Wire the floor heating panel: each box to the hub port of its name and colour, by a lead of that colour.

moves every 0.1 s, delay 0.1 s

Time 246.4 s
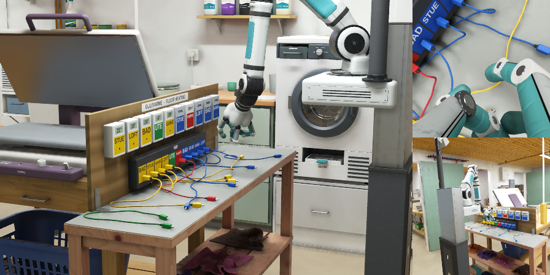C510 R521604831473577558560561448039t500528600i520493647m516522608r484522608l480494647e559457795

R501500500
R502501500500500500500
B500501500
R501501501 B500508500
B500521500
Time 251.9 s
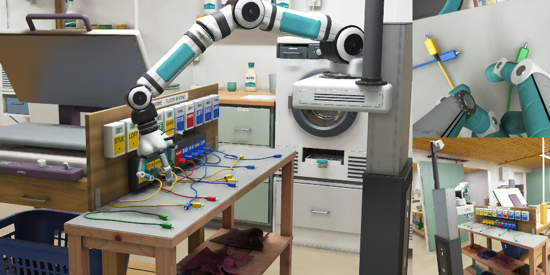C510 R471618711532595495405532497039t500528600i520493647m516522608r484522608l480494647e529499744

R495509484500518496500
R495509486500518496500
R495510488499518495500
R496510489499518495500
R497511491499519495500
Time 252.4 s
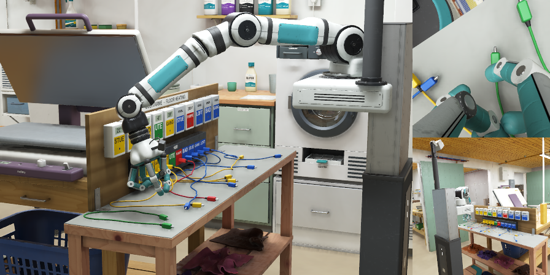C510 R468622703537592484413540529039t500528600i520493647m516522608r484522608l480494647e527512743

R498511493498519495500
R499510495497518495500
R500510497497518495500
R501510499497517496500
R501510500498515496500
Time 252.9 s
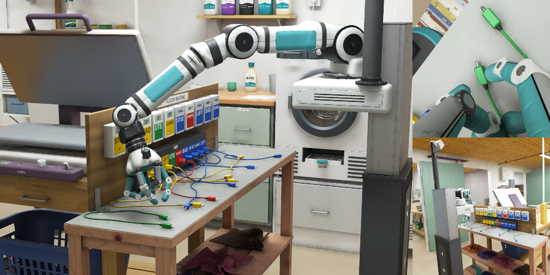C510 R466628698538587468432549555039t500528600i520493647m516522608r484522608l480494647e525520746

R501506501498509498500
hold
R501499501500501500500
hold
hold
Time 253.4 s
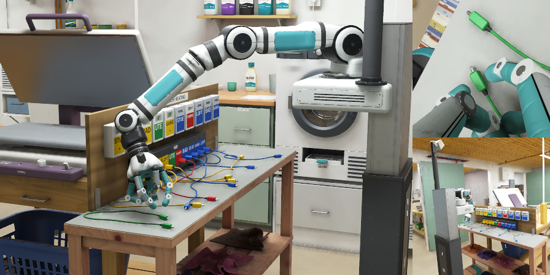C510 R466630698536585461443553563039t500528600i520493647m516522608r484522608l480494647e524520748

hold
R502500500
R503503502
R506508505499499500500
R507514506
R505517505500499501500
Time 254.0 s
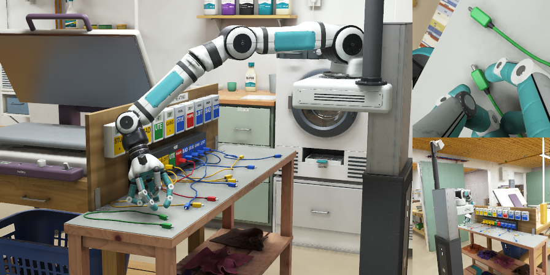C510 R467633699536584461443553562039t500528601i520493647m516522608r484522608l480494647e524520748

R503516502
R502513501
R501508501
R501503501
hold
